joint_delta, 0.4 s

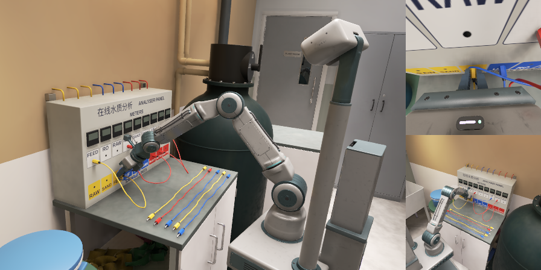R joints -13 36 14 92 -46 17 45, 710 252 85, 63 17 -76, 28 -96 1, 14. Torso joints 445. Base. Camera -226 941 605, 57 -77 -28, -79 -61 7

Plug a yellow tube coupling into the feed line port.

R498495498503501503504511
